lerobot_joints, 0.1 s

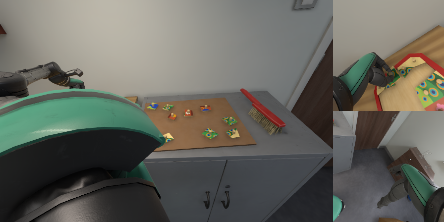R joints 109 96 -60 138 -82 94 -138, 319 -300 1205, 0 0 -100, 100 0 0, 96, tips 15 -12 123, 21 106 124, 4 106 125, -13 107 122, -28 104 102. L joints 85 124 -101 49 120 -44 -20, -4 887 982, 1 -1 -100, -45 -89 0, 2, tips 15 -32 124, 16 -55 126, 6 -44 67, -10 -42 59, -22 -40 53. Torso joints 289. Base. Head 60 35. Camera 78 77 1359, 36 71 -60, 86 -50 -7
{"right_j1.pos": 109.4, "right_j2.pos": 96.2, "right_j3.pos": -59.8, "right_j4.pos": 137.8, "right_j5.pos": -82.2, "right_j6.pos": 94.0, "right_j7.pos": -137.7, "right_grip.pos": 100, "right_thumb_x.pos": 15.0, "right_thumb_y.pos": -12.1, "right_thumb_z.pos": 123.1, "right_index_x.pos": 21.1, "right_index_y.pos": 105.7, "right_index_z.pos": 124.2, "right_middle_x.pos": 4.0, "right_middle_y.pos": 106.3, "right_middle_z.pos": 125.3, "right_ring_x.pos": -12.5, "right_ring_y.pos": 106.7, "right_ring_z.pos": 121.6, "right_little_x.pos": -28.1, "right_little_y.pos": 104.4, "right_little_z.pos": 102.2, "left_j1.pos": 84.6, "left_j2.pos": 124.3, "left_j3.pos": -100.9, "left_j4.pos": 48.9, "left_j5.pos": 119.6, "left_j6.pos": -44.4, "left_j7.pos": -20.2, "left_grip.pos": 2, "left_thumb_x.pos": 15.2, "left_thumb_y.pos": -32.4, "left_thumb_z.pos": 124.4, "left_index_x.pos": 16.3, "left_index_y.pos": -55.1, "left_index_z.pos": 125.6, "left_middle_x.pos": 6.5, "left_middle_y.pos": -44.0, "left_middle_z.pos": 66.6, "left_ring_x.pos": -9.9, "left_ring_y.pos": -42.0, "left_ring_z.pos": 58.7, "left_little_x.pos": -21.7, "left_little_y.pos": -40.4, "left_little_z.pos": 53.2, "t1.pos": 289.2, "forward.pos": 0.0, "left.pos": 0.0, "turn_left.pos": 0.0, "pan.pos": 60.1, "tilt.pos": 34.7}

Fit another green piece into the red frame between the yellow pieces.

{"right_j1.pos": 109.4, "right_j2.pos": 96.4, "right_j3.pos": -59.8, "right_j4.pos": 137.8, "right_j5.pos": -82.2, "right_j6.pos": 94.0, "right_j7.pos": -137.8, "right_grip.pos": 100, "right_thumb_x.pos": 14.9, "right_thumb_y.pos": -12.0, "right_thumb_z.pos": 123.1, "right_index_x.pos": 21.1, "right_index_y.pos": 105.6, "right_index_z.pos": 124.3, "right_middle_x.pos": 3.9, "right_middle_y.pos": 106.3, "right_middle_z.pos": 125.3, "right_ring_x.pos": -12.6, "right_ring_y.pos": 106.7, "right_ring_z.pos": 121.6, "right_little_x.pos": -28.2, "right_little_y.pos": 104.3, "right_little_z.pos": 102.2, "left_j1.pos": 87.5, "left_j2.pos": 123.8, "left_j3.pos": -103.3, "left_j4.pos": 47.6, "left_j5.pos": 119.7, "left_j6.pos": -43.5, "left_j7.pos": -23.0, "left_grip.pos": 0, "left_thumb_x.pos": 16.1, "left_thumb_y.pos": -38.3, "left_thumb_z.pos": 123.0, "left_index_x.pos": 16.9, "left_index_y.pos": -49.2, "left_index_z.pos": 123.0, "left_middle_x.pos": 6.4, "left_middle_y.pos": -43.9, "left_middle_z.pos": 67.3, "left_ring_x.pos": -10.0, "left_ring_y.pos": -41.3, "left_ring_z.pos": 59.2, "left_little_x.pos": -21.4, "left_little_y.pos": -40.4, "left_little_z.pos": 53.1, "t1.pos": 289.2, "forward.pos": 0.0, "left.pos": 0.1, "turn_left.pos": 0.0, "pan.pos": 60.0, "tilt.pos": 34.7}
